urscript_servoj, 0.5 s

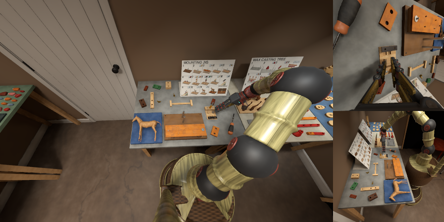R joints 38 22 28 86 26 68 -55, 505 -219 68, -2 54 -84, -3 84 54, 14. Torso joints 175. Base. Head 0 58. Camera 46 186 802, 52 0 -85, 0 -100 0
servoj([0.6548, 0.3874, 0.4891, 1.4978, 0.4604, 1.1881, -0.9635])
rq_move(227)
set_torso([0.175])
set_base([0.000, 0.000, 0.0000])
set_head([-0.0027, 1.0199])

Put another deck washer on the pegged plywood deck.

servoj([0.6651, 0.4368, 0.4911, 1.4607, 0.4834, 1.1935, -0.9841])
